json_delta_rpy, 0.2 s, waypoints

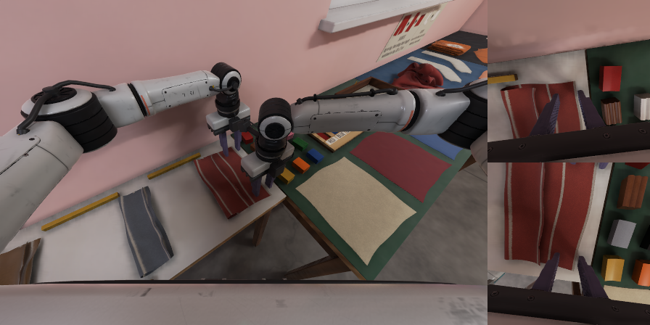R 396 -58 822, 0 0 -100, 57 -82 0, 41. L 557 45 822, 0 0 -100, 57 -82 0, 41. Base. Head 0 52. Camera 145 0 1271, 61 0 -79, 0 -100 0

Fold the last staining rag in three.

{"right": {"position": {"x": 1.0, "y": 0.0, "z": -5.0}}, "left": {"position": {"x": 1.0, "y": -1.0, "z": -5.0}}}
